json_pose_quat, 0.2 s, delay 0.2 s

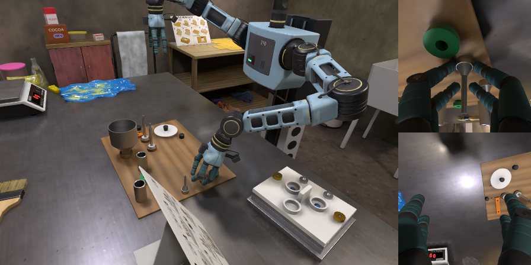R 525 -170 334, 0 0 -100, 0 100 0, 112, tips 19 -66 131, 19 66 131, -19 66 131, -19 -66 131. L 507 353 32, 41 -10 -91, 23 97 0, 22, tips 19 18 131, 19 -19 132, -19 -14 131, -19 15 131. Base. Camera 727 911 578, -30 -79 -53, -94 34 4
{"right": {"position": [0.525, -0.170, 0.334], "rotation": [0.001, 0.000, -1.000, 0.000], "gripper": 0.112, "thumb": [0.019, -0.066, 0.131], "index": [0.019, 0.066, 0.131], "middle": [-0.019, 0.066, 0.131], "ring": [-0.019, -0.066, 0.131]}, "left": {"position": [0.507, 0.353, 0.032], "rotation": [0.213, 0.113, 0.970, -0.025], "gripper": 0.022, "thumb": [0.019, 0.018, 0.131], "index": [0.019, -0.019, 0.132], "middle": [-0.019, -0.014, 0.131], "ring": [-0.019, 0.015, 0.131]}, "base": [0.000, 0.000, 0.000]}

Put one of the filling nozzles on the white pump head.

{"left": {"position": [0.507, 0.353, 0.031], "rotation": [0.214, 0.113, 0.970, -0.024], "thumb": [0.019, 0.020, 0.131], "index": [0.019, -0.019, 0.131], "middle": [-0.019, -0.007, 0.131], "ring": [-0.019, 0.007, 0.131]}, "base": [0.000, 0.000, 0.001]}
